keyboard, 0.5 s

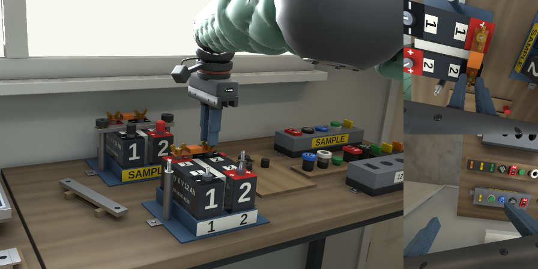R 524 57 1305, 0 100 0, -63 0 -78, 110. L 32 267 876, 1 100 1, -51 0 86, 16. Base. Camera 400, 2 29 96, 100 -6 0

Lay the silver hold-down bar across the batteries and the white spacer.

R> d1 L> a26 r23 s6 e9 z30
